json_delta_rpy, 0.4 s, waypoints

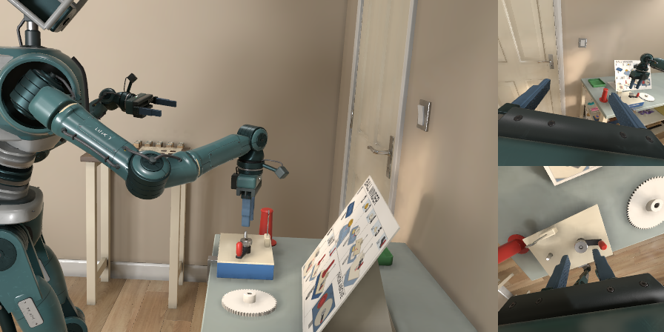R 544 -260 935, 0 1 -100, -45 -89 -1, 43. L 421 307 1146, 83 -55 -7, -55 -81 -17, 110. Base. Camera 119 -1556 1363, 30 93 -21, 95 -30 5

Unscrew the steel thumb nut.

{"right": {"position": {"x": -1.0, "y": 1.2, "z": -56.9}, "rotation": {"roll": 0.0, "pitch": 0.0, "yaw": 0.2}}}
